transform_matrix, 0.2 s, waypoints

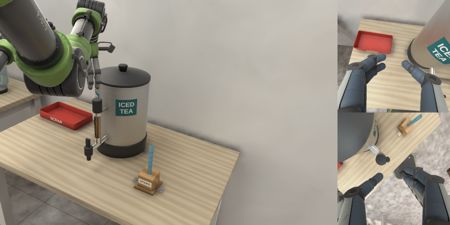R 455 283 356, -5 -22 -97, -24 -95 23, 46, tips 0 -32 146, 12 31 147, -12 31 147. L 422 508 268, 54 27 -80, 44 -90 0, 34, tips 0 26 145, 12 -25 147, -12 -25 147. Base. Camera 60 -546 724, 60 65 -46, 76 -64 10
right matrix: 0.970 -0.236 -0.053 0.455 -0.242 -0.945 -0.219 0.283 0.001 0.225 -0.974 0.356; gripper: 0.046; thumb: 0.000 -0.032 0.146; index: 0.012 0.031 0.147; middle: -0.012 0.031 0.147
left matrix: 0.718 0.440 0.539 0.422 0.351 -0.898 0.265 0.508 0.601 -0.001 -0.799 0.268; gripper: 0.034; thumb: 0.000 0.026 0.145; index: 0.012 -0.025 0.147; middle: -0.012 -0.025 0.147
base: 0.000 0.000 0.000

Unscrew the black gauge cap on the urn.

right matrix: 0.972 -0.229 -0.049 0.448 -0.234 -0.949 -0.210 0.294 0.001 0.216 -0.976 0.349; thumb: 0.000 -0.032 0.145
left matrix: 0.722 0.429 0.542 0.423 0.345 -0.903 0.256 0.507 0.599 0.002 -0.801 0.268; gripper: 0.035; thumb: 0.000 0.027 0.145
